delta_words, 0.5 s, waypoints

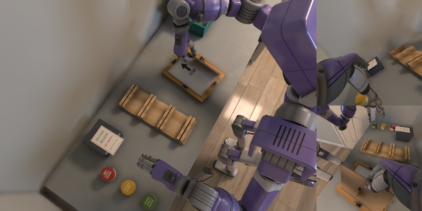R 137 848 546, 57 82 8, -45 39 -81, 1, tips 16 41 124, 19 58 125, 5 55 125, -10 33 65. L -25 852 80, -36 91 21, 78 42 -46, 96, tips 15 12 123, 21 -106 124, 4 -106 125, -13 -107 122. Base. Camera 1806, -2 94 35, 100 2 0

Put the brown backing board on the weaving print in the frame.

R left 23 down 34 near 28 tipaway 7 cw 2 tipleft 14 open 35t499483500i504517500m501518500r500505501 L right 0 B500500500
